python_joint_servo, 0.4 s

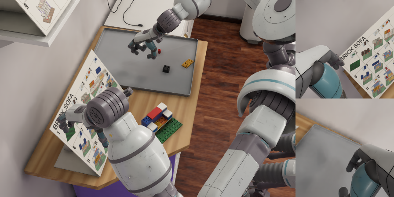R joints 134 40 -102 116 58 -70 81, 741 -40 64, -2 4 -100, 100 8 -1, 28, tips 25 24 133, 25 91 135, 9 54 93. L joints 52 75 27 108 79 -100 11, 578 605 302, 0 0 -100, -100 0 0, 119, tips 21 14 152, 30 -130 154, 6 -130 154. Torso joints 293. Base. Camera 107 1064 1183, 32 -58 -75, -87 -49 1
right.servo_j([2.345, 0.694, -1.784, 2.019, 1.006, -1.218, 1.407])
right.gripper.move(0.028)
right.move_thumb(0.025, 0.024, 0.133)
right.move_index(0.025, 0.091, 0.135)
right.move_middle(0.009, 0.054, 0.093)
left.servo_j([0.916, 1.311, 0.471, 1.892, 1.371, -1.747, 0.200])
left.gripper.move(0.119)
left.move_thumb(0.021, 0.014, 0.152)
left.move_index(0.030, -0.130, 0.154)
left.move_middle(0.006, -0.130, 0.154)
torso.move(0.293)
base.move(0.000, 0.000, 0.000)

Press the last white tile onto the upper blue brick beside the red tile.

right.servo_j([2.338, 0.795, -1.817, 1.891, 1.056, -1.041, 1.129])
right.move_middle(0.009, 0.055, 0.092)
left.servo_j([0.921, 1.319, 0.466, 1.889, 1.377, -1.745, 0.201])
torso.move(0.290)
